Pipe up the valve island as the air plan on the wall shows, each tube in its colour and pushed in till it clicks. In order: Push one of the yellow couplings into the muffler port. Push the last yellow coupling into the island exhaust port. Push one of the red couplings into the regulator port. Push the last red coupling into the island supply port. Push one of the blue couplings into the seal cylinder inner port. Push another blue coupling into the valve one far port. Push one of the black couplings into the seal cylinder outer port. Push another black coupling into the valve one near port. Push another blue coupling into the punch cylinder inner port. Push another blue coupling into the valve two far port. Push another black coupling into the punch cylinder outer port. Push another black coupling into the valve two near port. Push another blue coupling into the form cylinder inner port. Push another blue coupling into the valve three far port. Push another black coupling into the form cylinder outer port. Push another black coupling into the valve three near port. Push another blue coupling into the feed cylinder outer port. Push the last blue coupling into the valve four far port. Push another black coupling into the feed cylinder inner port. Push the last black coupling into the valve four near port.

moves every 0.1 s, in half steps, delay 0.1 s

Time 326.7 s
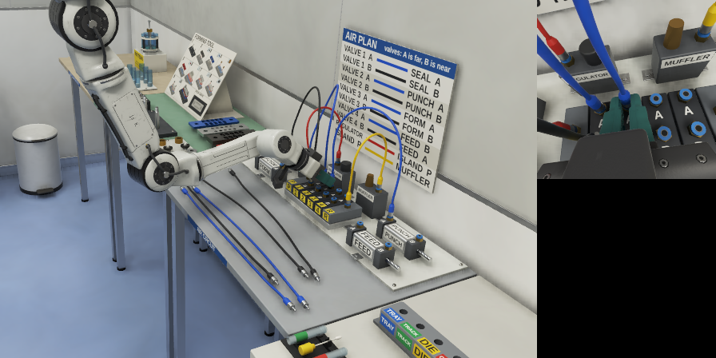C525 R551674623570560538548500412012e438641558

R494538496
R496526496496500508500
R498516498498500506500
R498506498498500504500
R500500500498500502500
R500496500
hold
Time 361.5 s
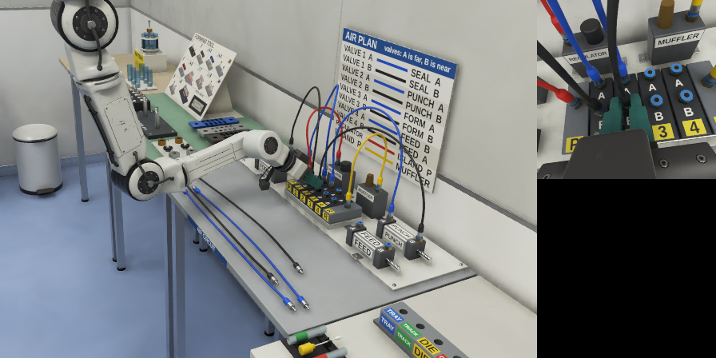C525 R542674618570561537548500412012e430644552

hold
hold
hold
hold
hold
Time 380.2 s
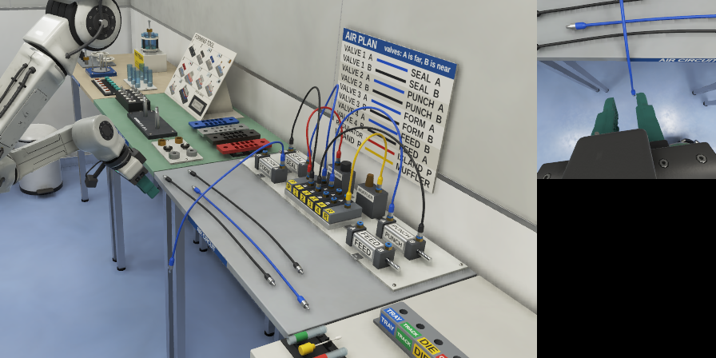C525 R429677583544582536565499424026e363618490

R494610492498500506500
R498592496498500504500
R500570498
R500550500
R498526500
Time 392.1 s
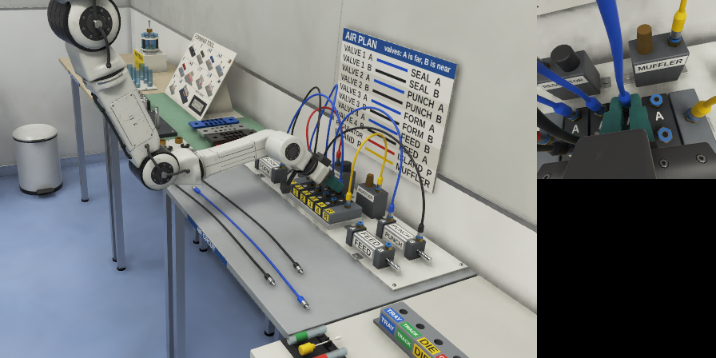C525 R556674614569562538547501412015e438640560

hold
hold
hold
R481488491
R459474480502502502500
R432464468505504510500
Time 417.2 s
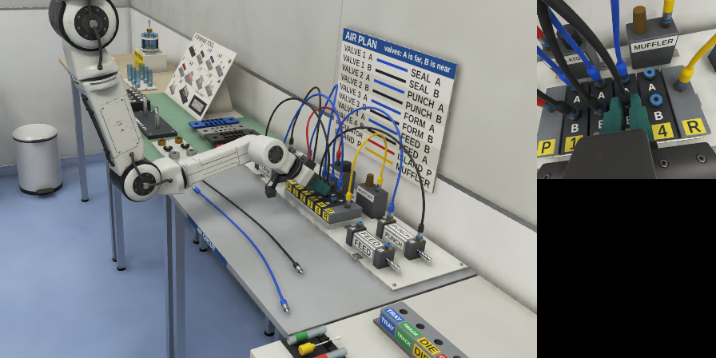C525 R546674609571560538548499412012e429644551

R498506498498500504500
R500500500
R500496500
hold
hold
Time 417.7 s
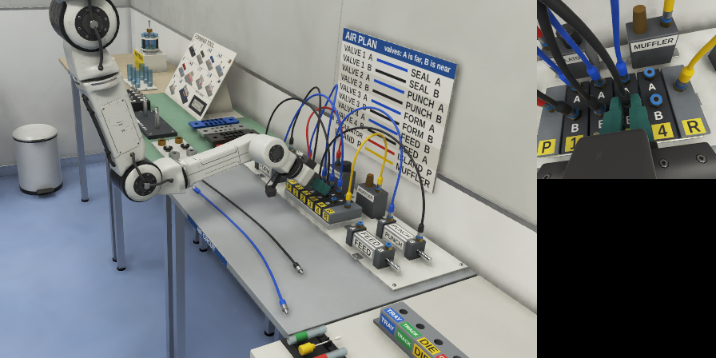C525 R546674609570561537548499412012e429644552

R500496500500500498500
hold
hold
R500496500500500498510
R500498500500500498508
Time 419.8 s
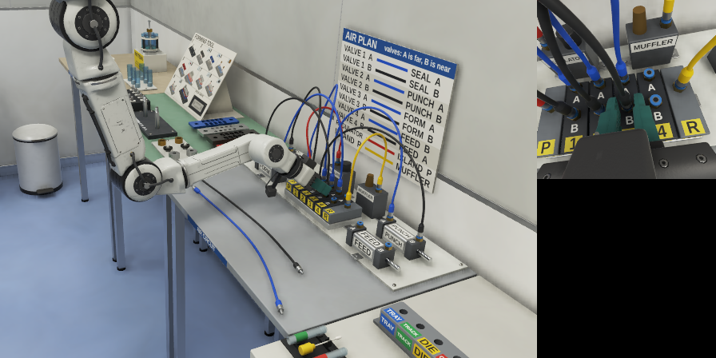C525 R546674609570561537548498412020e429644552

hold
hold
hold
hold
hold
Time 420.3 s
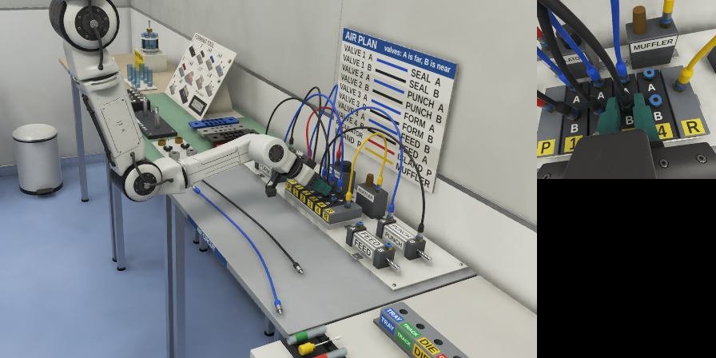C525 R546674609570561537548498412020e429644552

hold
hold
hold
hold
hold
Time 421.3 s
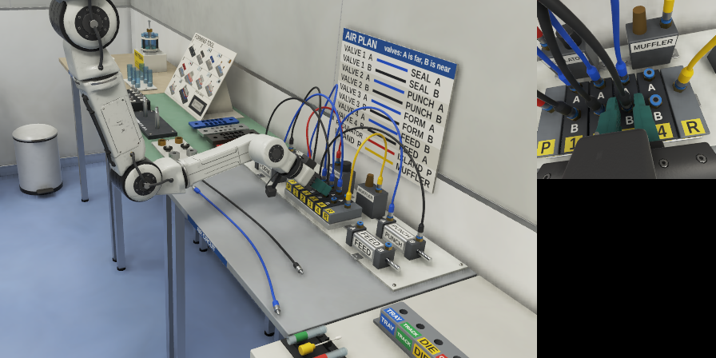C525 R546674609570561537548498412020e429644552

hold
hold
hold
hold
hold
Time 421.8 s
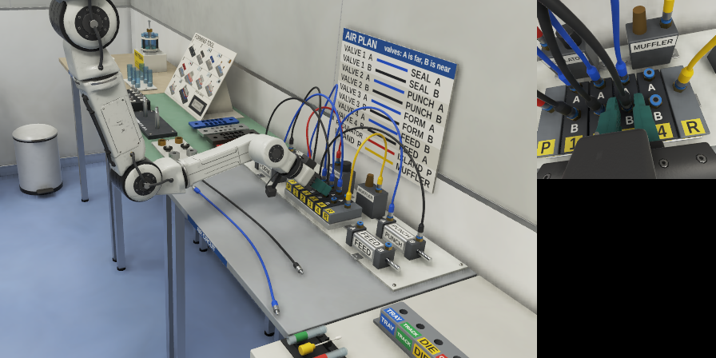C525 R546674609570561537548498412020e429644552

hold
hold
hold
hold
hold
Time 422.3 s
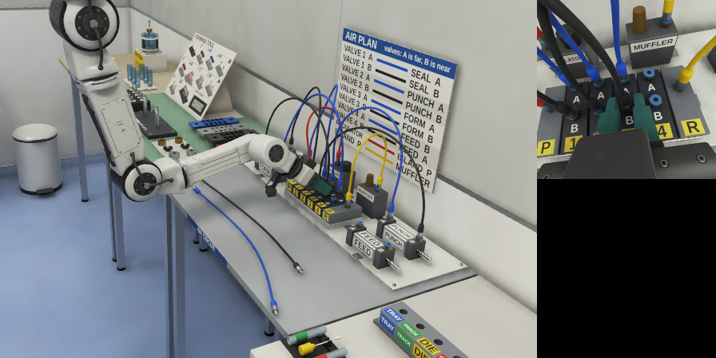C525 R546674609570561537548498412020e429644552

hold
hold
hold
hold
hold
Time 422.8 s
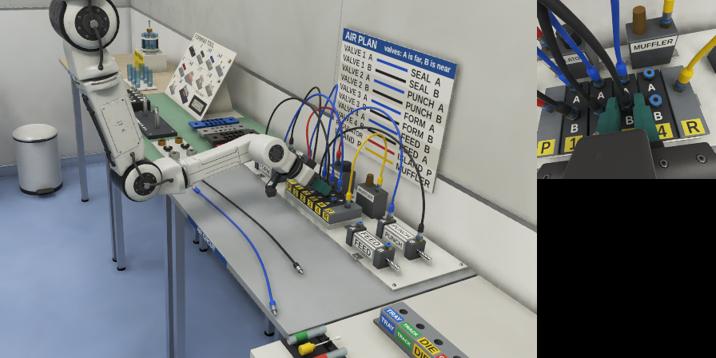C525 R546674609570561537548498412020e429644552

hold
hold
hold
hold
hold
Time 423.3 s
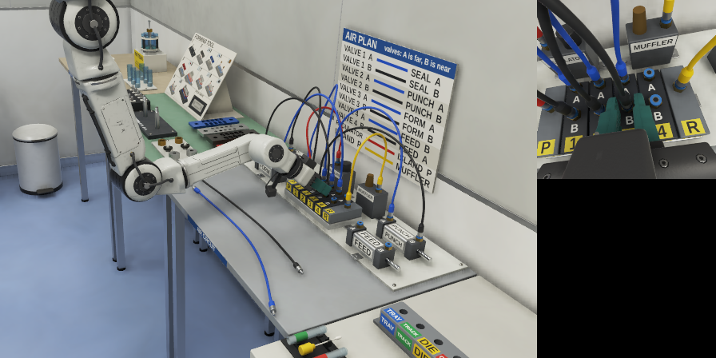C525 R546674609570561537548498412020e429644552

hold
hold
hold
hold
hold
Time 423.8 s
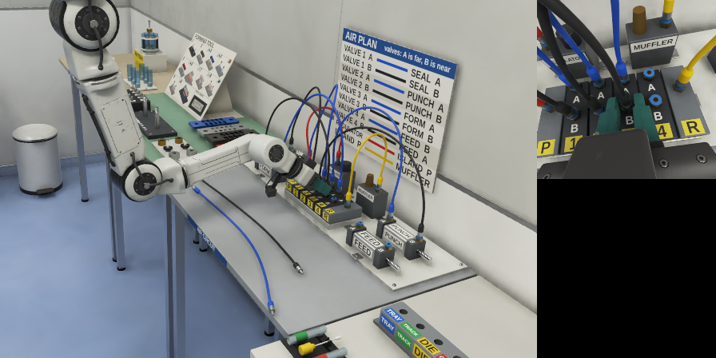C525 R546674609570561537548498412020e429644552

hold
hold
hold
R496496498
R483486491500500502500
R467474480498498502500
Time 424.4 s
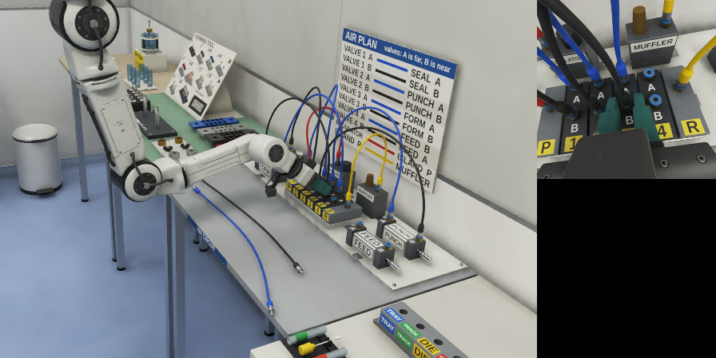C525 R546674609570561537548498412020e428645551

R446460465492496506500
R433454448483492509500
R432456430473484514500
R439466414465480518500
R450476407461478520500
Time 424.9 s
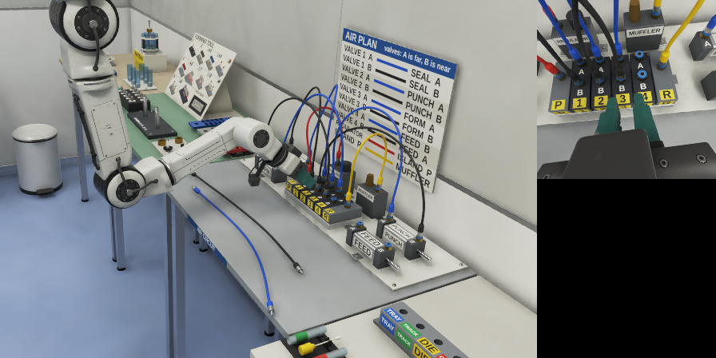C525 R531663595562571533555490417020e420646545

R460486405461476522500
R468492404461476522500
R472498400459476522500
R474504400459476522500
R476508400459478522500
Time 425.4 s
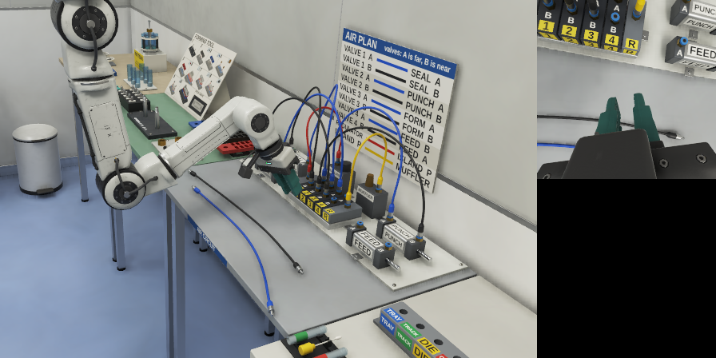C525 R521661570542589515574475438020e423646545

R478512400459478522500
R478516402459478524500
R478518402459478524500
R478520404459478522500
R480524405459478520500
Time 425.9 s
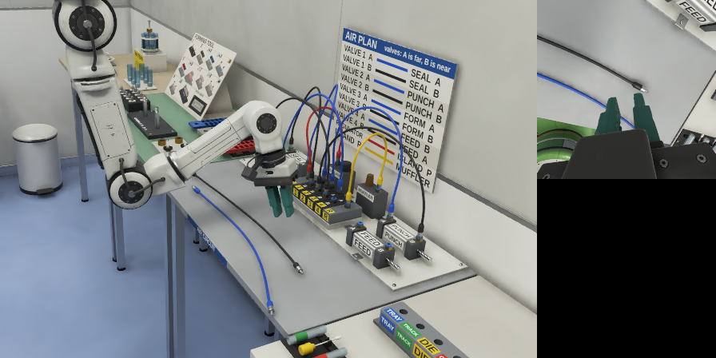C525 R515664544523596487590473465020e426645545

R480528407461476520500
R479530411461476522500
R481530415459478522500
R483532419459478520500
R485532423461478520500
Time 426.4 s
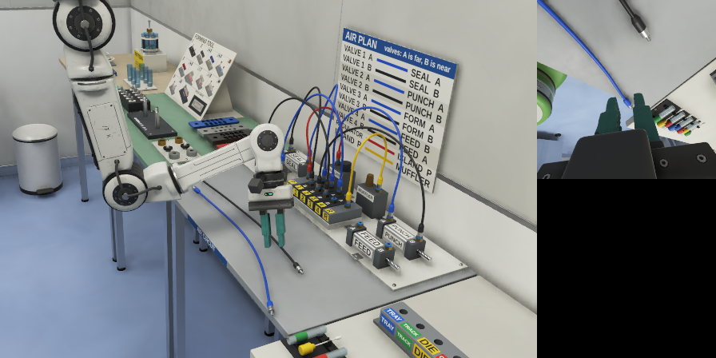C525 R509672521511589456598484493020e423646542

R490528437465480518500
R495524454471482514500
R498518468477486511500
R499512480484492507500
R500506492492496504500
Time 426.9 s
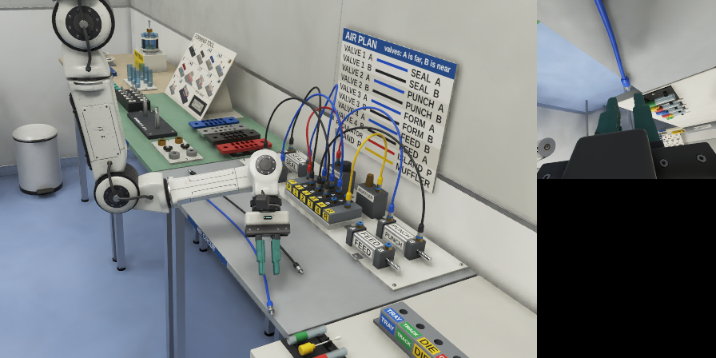C525 R508679507509575435599498512020e421646541

R500502498
R500500500
hold
hold
R500504492
R503508482
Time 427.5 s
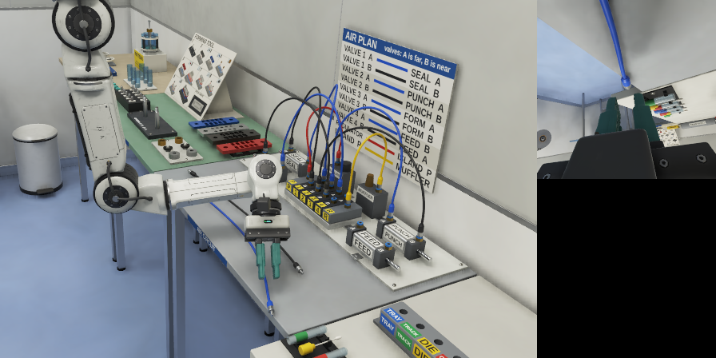C525 R508679506509574434599500513020e420647541

R504516470
R504522466
R504526468
R504526472
R503526480
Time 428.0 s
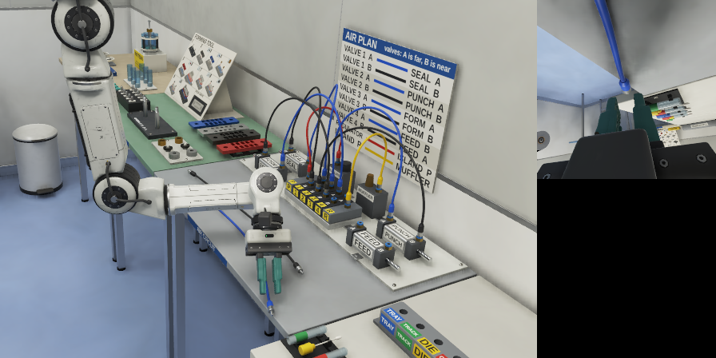C525 R509686498509574434599500513020e421646540

R503524488
R500518494
R500514498
hold
R500502500
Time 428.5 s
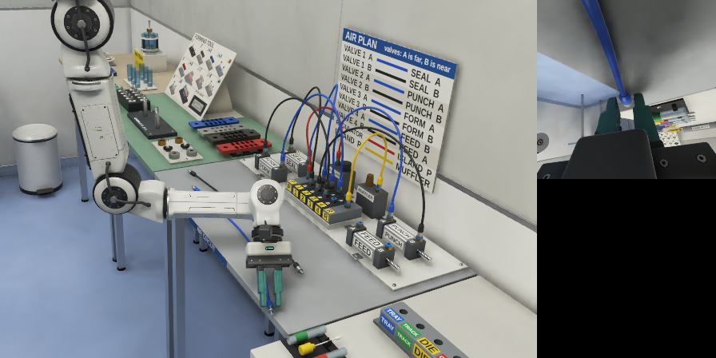C525 R509690496509574434599500513020e421646540

hold
R498500500500500500480
hold
hold
hold
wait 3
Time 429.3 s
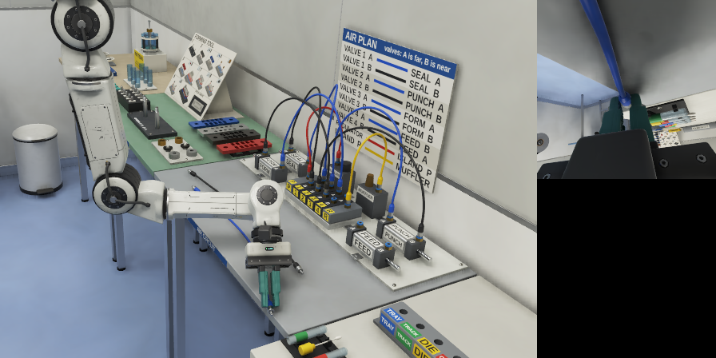C525 R509690496509574434599500513012e421646540

hold
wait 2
R504476502504502498500
R508450504508506496500
R515432511521514491500
R525426518531520484500
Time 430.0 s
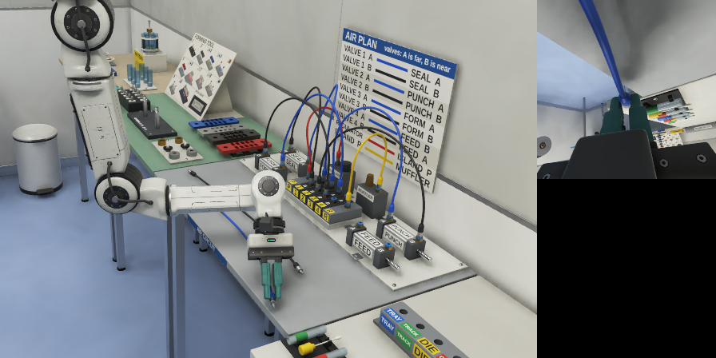C525 R511682498508579439600495508012e424646541

R535430522537524480500
R540442528541526480500e556488497
R544454533541526480500
R548460533541526478500
R552466537541526478500
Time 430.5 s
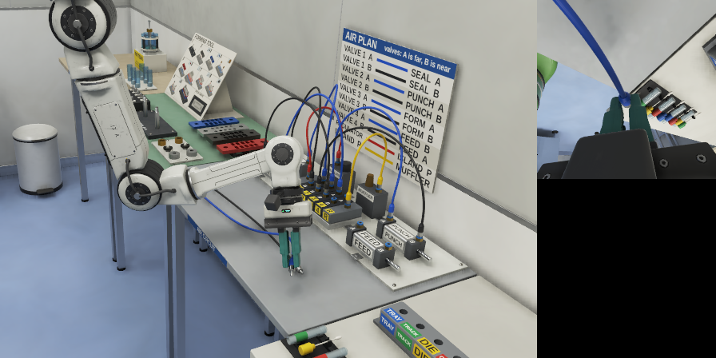C525 R521667505514594468596479480012e438643541

R554470539543526479500
R556478541543526479500
R556482541541526478500
R557486544541526478500
R559490544541526478500
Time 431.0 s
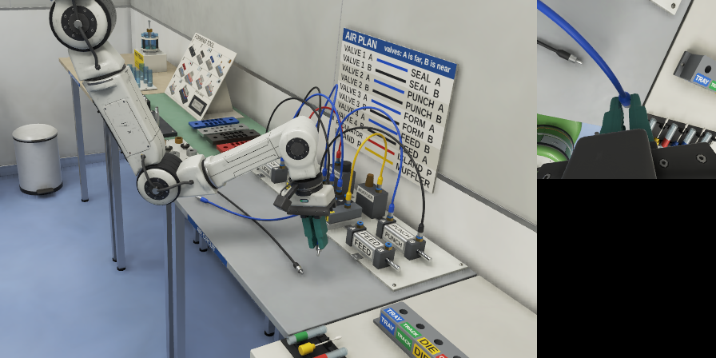C525 R535662515527596497584475452012e446640541

R563494546541526478500
R565498546541526478500
R567502548541526476500
R571506552541526476500
R581510557541526478500
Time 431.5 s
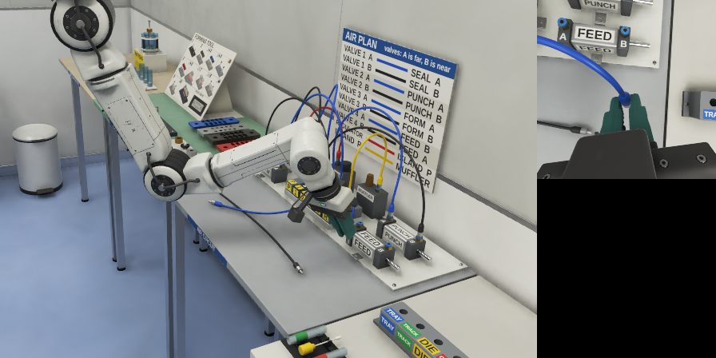C525 R554661529550583525562486423012e450638544

R591512560539526478500
R587516553533522482500
R577522547523514487500
R558526534512508493500
R537526522
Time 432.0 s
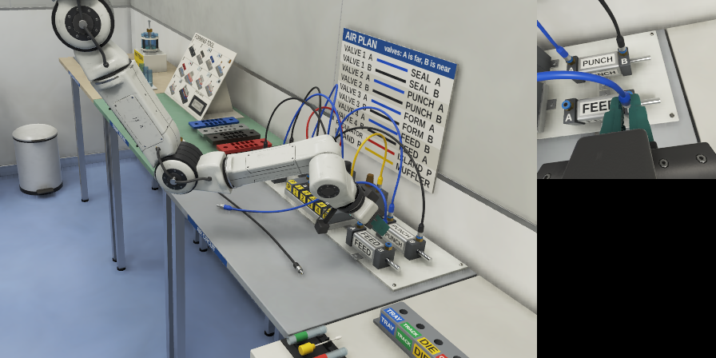C525 R575666542565567536548501412012e457634547

R517516511
hold
hold
R498500498500500500500
hold
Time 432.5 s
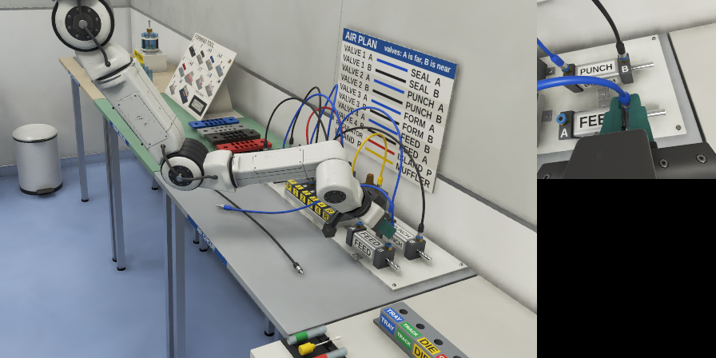C525 R577668544565567535548500412012e458633548

R500500500
hold
hold
R500504498502500498500
R500508498
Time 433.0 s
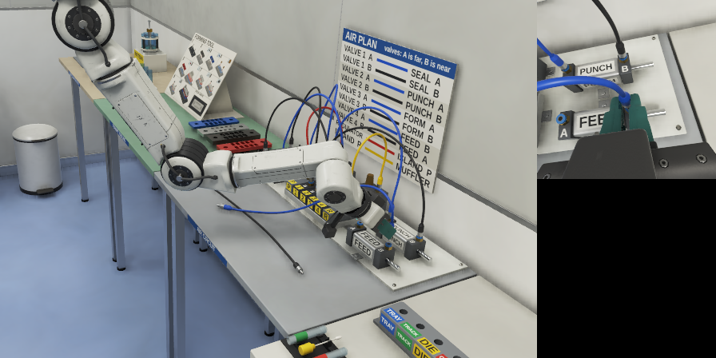C525 R578669544566566536548500412012e458633547

R500512498502500498500
R500510500
R500508498
R500508500
R500508500500500502500
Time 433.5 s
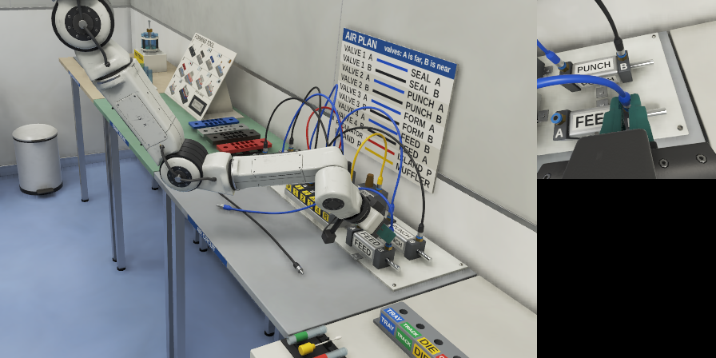C525 R578672543566566536548501412012e458634547

R498508500
R500508500
hold
hold
R498512500
R498518500498500504500
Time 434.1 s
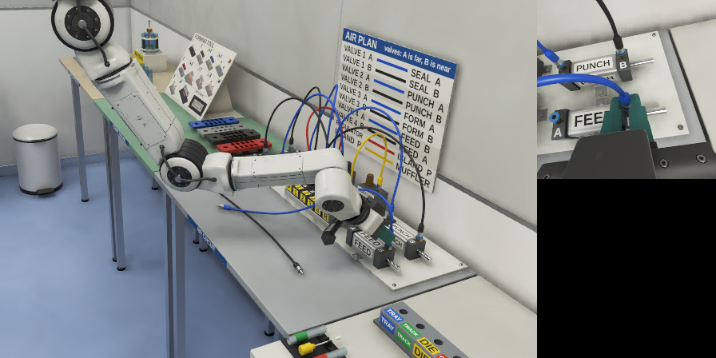C525 R577672543566566537548501412012e458634547

R496524500
R496524498498500506500
R496530498
R494534498498500508500
R494536498
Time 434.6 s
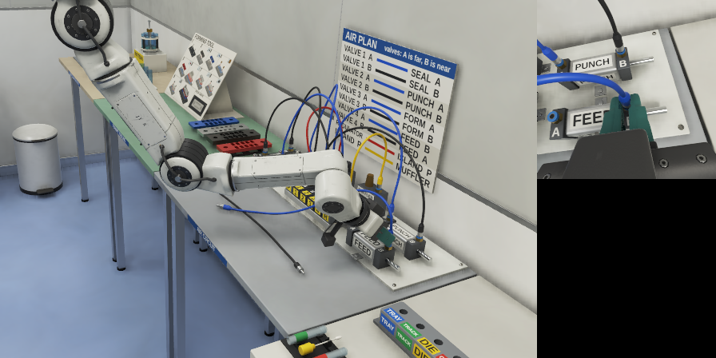C525 R577673543566566537548501412012e458633547

R494540498495502510500
R494536498
R492540498
hold
R492538498
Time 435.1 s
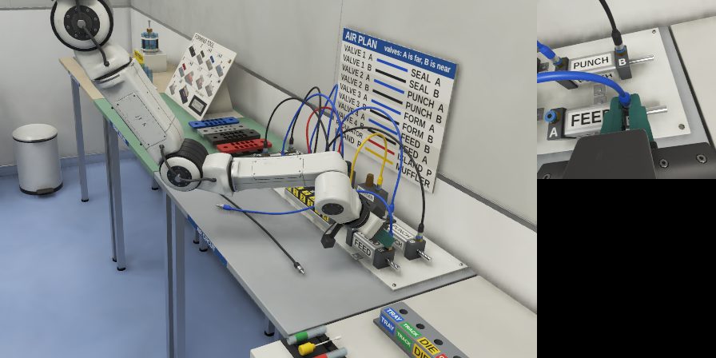C525 R578674543566566536548501412012e458633547

R494528498498500508500
R496516500500500504500
R498506500
R500500500500500502500
R500498500
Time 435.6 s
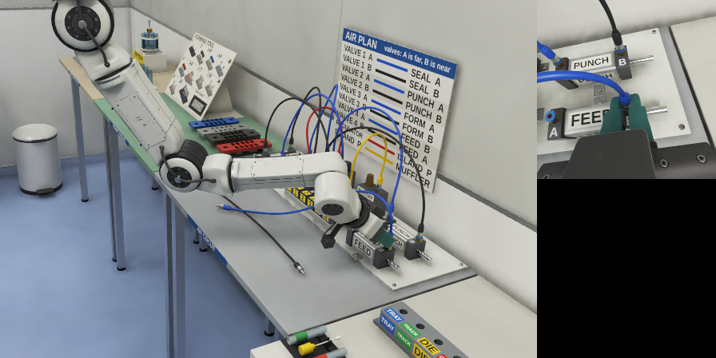C525 R578674543566566536548501412012e458634547

R500496500
hold
hold
R500496500502500498510
R500498500502500498508
hold
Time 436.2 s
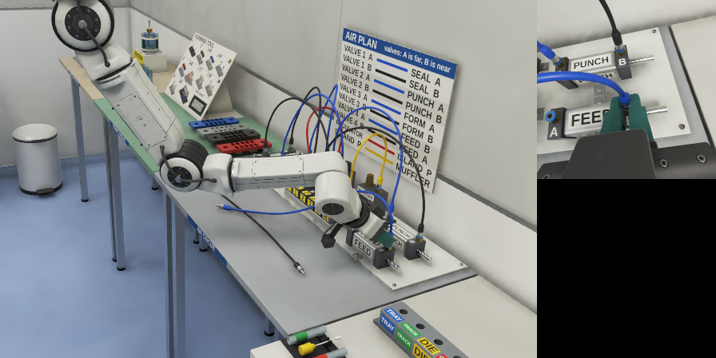C525 R578674543566566536548501412012e458634547

hold
R500500500
hold
hold
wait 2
R483486491
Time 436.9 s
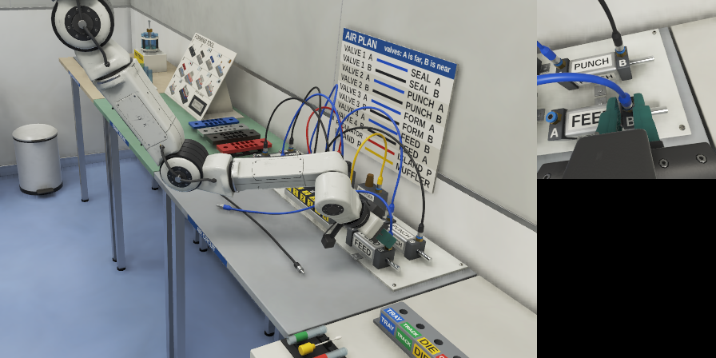C525 R578674543566566537548501412020e458633547

R463472484500502502500
R439458480504506508500
R421450485509508515500
R403454508515512523500
R394466534518516531500
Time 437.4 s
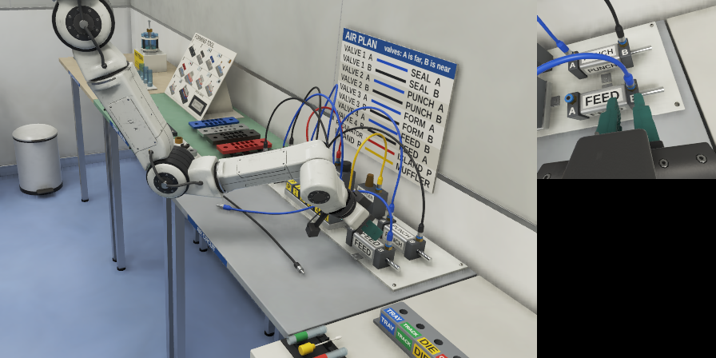C525 R566666540564568536544506411020e449638546

R392480558518518537500
R394490568518518539500
R395500576518518541500
R397506580515518543500
R399512582515518545500
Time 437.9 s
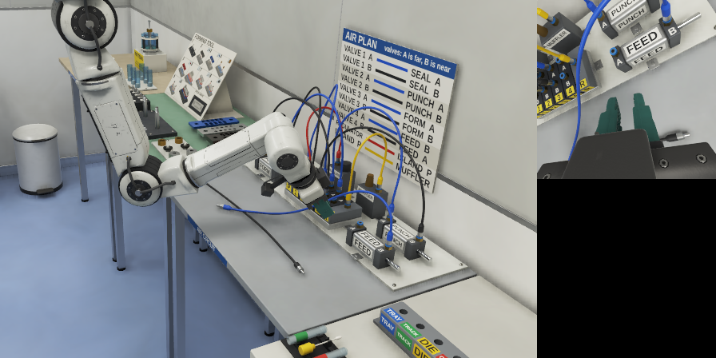C525 R535661556544581539520533408020e430645546

R399516582515518545500
R399520580513516547500
R403524578511516547500
R407528577511516549500
R409530575511516549500
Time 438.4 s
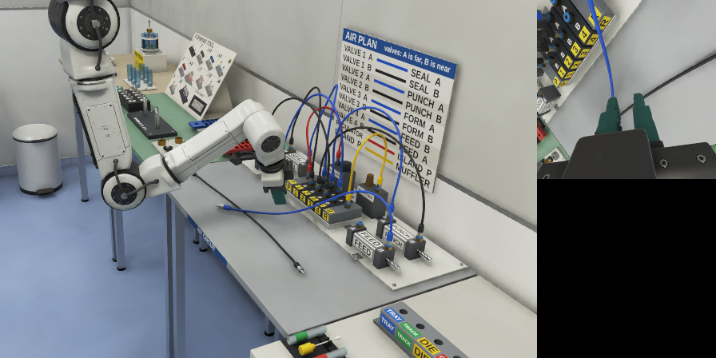C525 R509666577516589544488546412020e421646544

R416530571509516549500
R420530565507516549500
R428530562507516549500
R435530556507516547500
R449526547505514542500
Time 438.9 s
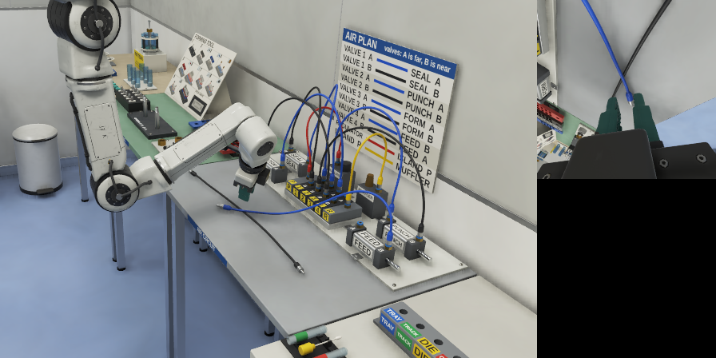C525 R488674594484585550456539419020e418647543

R464522534504510536500
R481516523502508526500
R489512513501506518500
R496504506501504510500
hold
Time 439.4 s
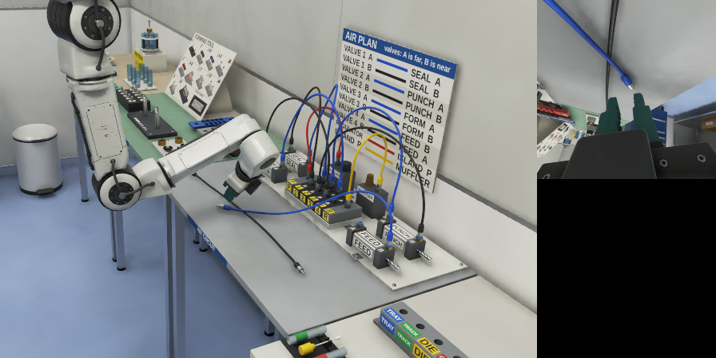C525 R481679601467578554441527424020e420646544

hold
R500500500
hold
R498502504498498502500
R493506510494494504500
R489514517492492506500
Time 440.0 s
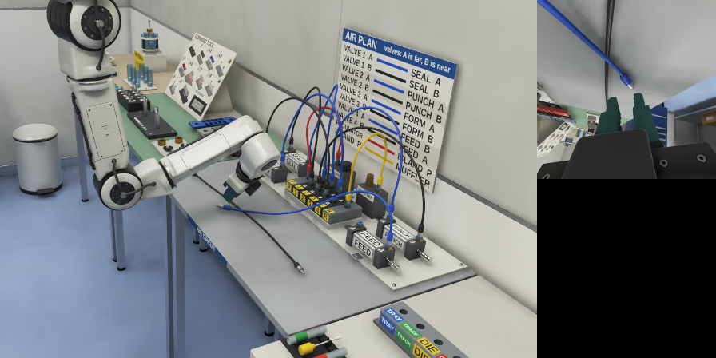C525 R480679602465578552441525423020e421646545

R485522523492490508500
R484528527491490510500
R485530523491490510500
R487528515492492508500
R491524510494492506500
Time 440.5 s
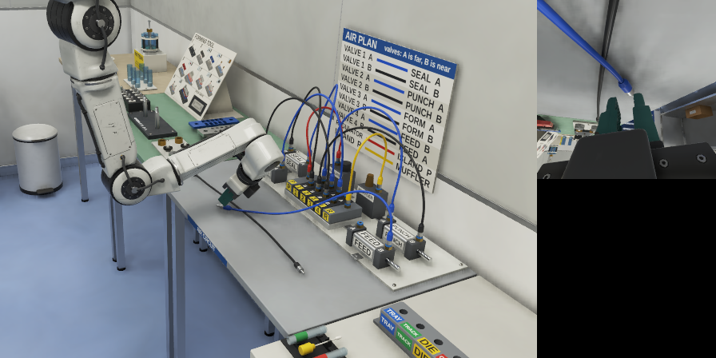C525 R477686608455578543446515417020e425645550

R496522506496494504500
R498518504
R498510502
R500504500
hold
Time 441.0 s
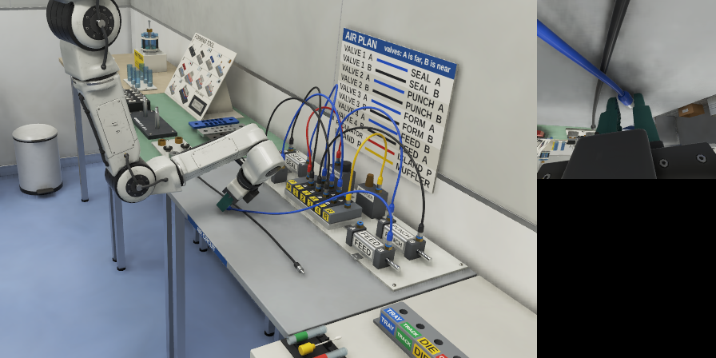C525 R476690609452578540449512415020e426645551

hold
R500500500500500500480
hold
hold
hold
hold
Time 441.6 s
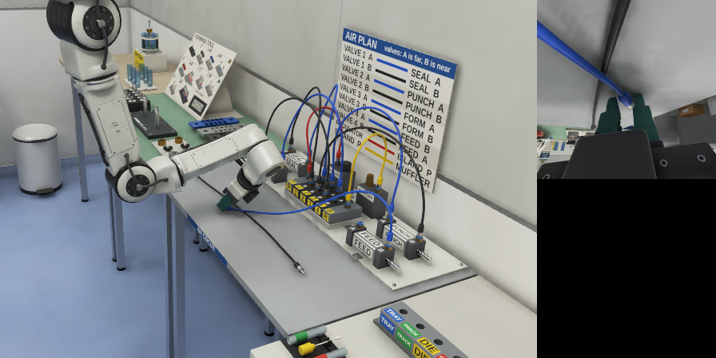C525 R476690609452578540449512415019e426645552

hold
hold
hold
hold
hold
